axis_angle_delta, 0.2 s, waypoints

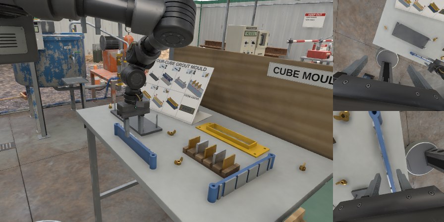R 376 -311 894, 0 0 -100, -98 19 0, 44. L 451 82 1234, 0 0 -100, 0 -100 0, 110. Base. Camera -111 -919 1277, 69 63 -36, 69 -73 4

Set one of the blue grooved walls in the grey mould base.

right position: -0.1 0.0 -0.5; rotation: 0.46 -0.75 0.48 0.6
left position: -0.1 0.1 0.0
base: 0.0 0.0 0.0
